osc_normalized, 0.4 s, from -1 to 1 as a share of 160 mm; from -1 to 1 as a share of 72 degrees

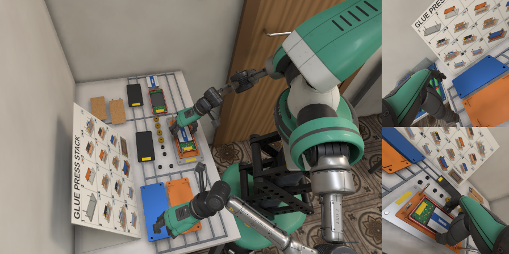R 477 -16 42, 3 -7 -100, 95 32 0, 61, tips 15 9 124, 24 84 125, 6 85 125, -10 40 65, -21 38 57. L 476 395 120, 0 -1 -100, -95 -30 0, 93, tips 16 7 124, 23 -101 125, 6 -101 125, -10 -40 66, -22 -39 60. Base. Camera 465 667 948, -1 -62 -78, -100 -6 6

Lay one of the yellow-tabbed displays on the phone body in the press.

[-0.001, -0.002, 0.035, 0.000, 0.000, 0.000, -0.26, 0.000, 0.000, 0.000, 0.000, 0.000, 0.000, 0.000, 0.000, 0.000, 0.001, -0.001, 0.010, 0.000, 0.000, 0.000, 0.000, 0.000, 0.000, 0.000, 0.000, 0.000, -0.94, 0.000, 0.000, 0.000, 0.000, 0.000, 0.000, 0.000, 0.000, 0.000, 0.000, 0.000, 0.000, 0.000, 0.000, 0.000, 0.000, 0.000, 0.000]
